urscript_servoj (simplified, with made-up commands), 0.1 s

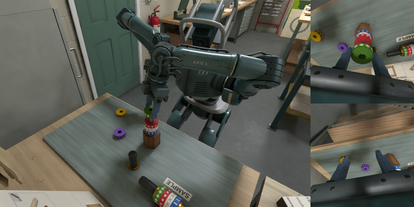R joints 148 33 -106 125 -55 77 -103, 313 -83 1014, 26 3 -97, -11 99 0, 66. L joints 133 20 -107 83 124 -86 31, 474 55 1051, 16 -9 -98, 46 89 0, 51. Torso joints 244. Base. Camera 820 386 1456, -59 -53 -62, -67 74 0
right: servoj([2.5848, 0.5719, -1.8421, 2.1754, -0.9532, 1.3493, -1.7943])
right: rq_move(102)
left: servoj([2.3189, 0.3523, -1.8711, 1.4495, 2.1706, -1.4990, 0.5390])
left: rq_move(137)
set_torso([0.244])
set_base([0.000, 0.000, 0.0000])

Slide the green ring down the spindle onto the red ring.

left: servoj([2.3013, 0.3609, -1.8780, 1.4827, 2.1519, -1.4734, 0.5545])
left: rq_move(151)
